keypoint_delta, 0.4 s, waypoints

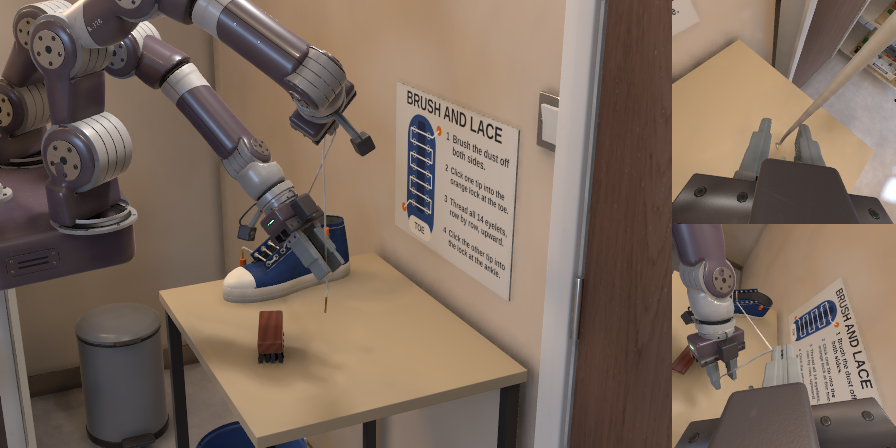R -16 362 1419, 6 49 87, 61 -71 36, 0. L -19 605 1439, 59 71 -38, -54 0 -84, 30. Base. Camera 782, 0 35 94, 100 1 0

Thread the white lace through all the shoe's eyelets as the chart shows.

R500500500502496501497503498 L499500501511499514491499483 B500500500
